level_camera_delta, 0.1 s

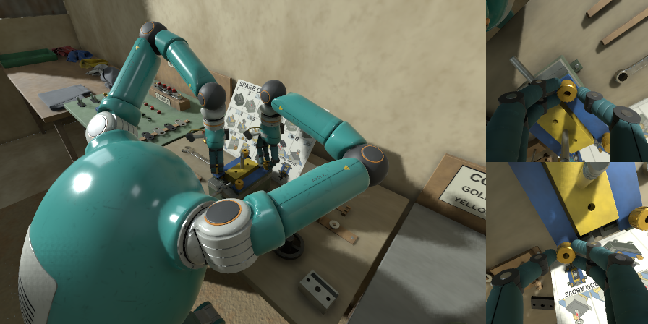R 89 490 646, 1 100 0, -38 0 92, 19, tips 0 -22 146, 12 14 147, -12 14 148. L -75 492 621, 0 100 0, -13 0 99, 19, tips 0 21 146, 12 -16 147, -12 -15 147. Base. Camera 1453, 1 61 79, 100 -2 0

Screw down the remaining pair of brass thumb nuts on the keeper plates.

R500500499500529500483t500514495i500493496m500493496 L500500500500529500483t500490497i500505498m500505498 B500500500
